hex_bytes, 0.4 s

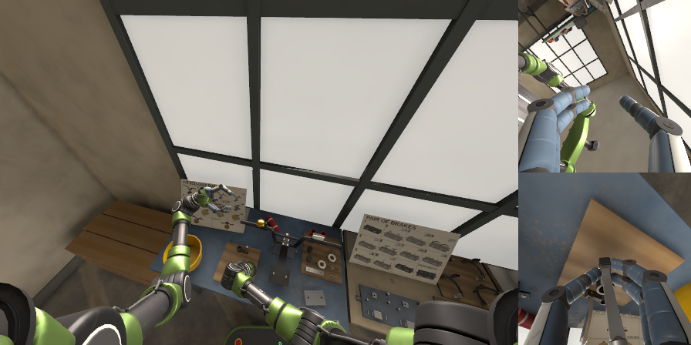R -74 987 287, -15 96 24, -93 -6 -36, 9, tips 0 -12 144, 12 15 146, -12 13 147. L -128 583 437, 93 -20 -31, 15 -56 82, 42, tips 0 30 145, 12 -29 146, -12 -29 147. Base. Camera 1820, 0 69 72, 100 0 0

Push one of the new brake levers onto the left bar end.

88A8347E49647F4BA5FFF8008008008008008008008008007FF7FF7FB800800800A9C800800800800800800800800800800800800
